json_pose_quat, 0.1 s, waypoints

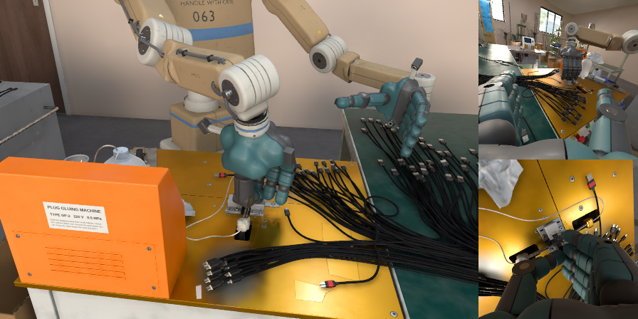R 649 -273 824, -18 25 -95, -33 89 30, 0, tips 0 0 174, 43 21 184, 14 21 184, -14 21 184, -43 21 184. L 662 93 912, 18 -98 -7, -96 -19 20, 156, tips 0 97 180, 43 -93 183, 14 -93 183, -14 -93 183, -43 -93 183. Camera 1154 -707 1240, -71 54 -45, 61 80 1
{"right": {"position": [0.649, -0.273, 0.824], "rotation": [0.069, 0.181, -0.971, -0.142], "gripper": 0.000, "thumb": [0.000, 0.000, 0.174], "index": [0.043, 0.021, 0.184], "middle": [0.014, 0.021, 0.184], "ring": [-0.014, 0.021, 0.184], "little": [-0.043, 0.021, 0.184]}, "left": {"position": [0.662, 0.093, 0.912], "rotation": [0.486, 0.607, -0.408, 0.477], "gripper": 0.156, "thumb": [0.000, 0.097, 0.180], "index": [0.043, -0.093, 0.183], "middle": [0.014, -0.093, 0.183], "ring": [-0.014, -0.093, 0.183], "little": [-0.043, -0.093, 0.183]}}

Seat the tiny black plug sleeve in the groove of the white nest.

{"right": {"position": [0.649, -0.273, 0.820], "rotation": [0.069, 0.179, -0.972, -0.139], "thumb": [0.000, 0.008, 0.169], "index": [0.043, 0.017, 0.182], "middle": [0.014, 0.017, 0.182], "ring": [-0.014, 0.017, 0.182], "little": [-0.043, 0.017, 0.182]}, "left": {"rotation": [0.486, 0.607, -0.408, 0.478]}}
